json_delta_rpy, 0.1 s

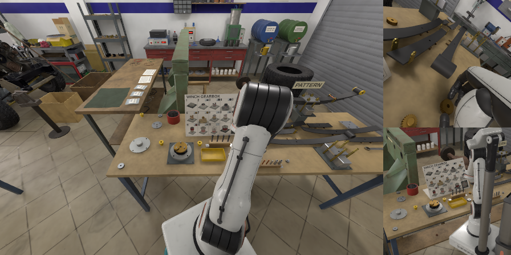R 328 -454 -3, 1 0 -100, -43 -90 0, 22, tips 24 36 155, 24 96 155, 9 62 105, -14 57 94, -30 55 85. Base. Camera 15 120 720, 66 -31 -69, -42 -91 0

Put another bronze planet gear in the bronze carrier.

{"arm": {"grip": 0.13, "thumb": {"thumb_x": 0.5, "thumb_y": 2.0, "thumb_z": 0.1}, "index": {"index_x": 0.8, "index_y": -2.5, "index_z": -0.3}}}
